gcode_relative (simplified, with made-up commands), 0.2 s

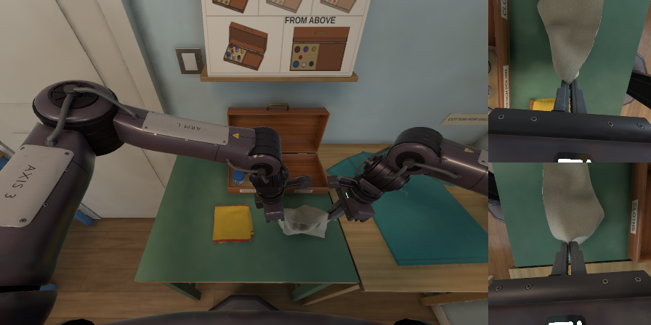R 386 -271 914, 0 21 -98, 100 0 0, 4. L 387 -96 913, 1 -21 -98, -100 -3 0, 3. Base. Head 0 48. Camera 134 -3 1433, 67 0 -75, 0 -100 0

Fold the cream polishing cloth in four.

T1 G91 G1 X2.2 Y-1.2 Z9.0 A1.1 B0.1 C0.0 S0.0
T2 G91 G1 X2.3 Y0.2 Z9.1 A-0.9 B0.1 C0.0 S0.4
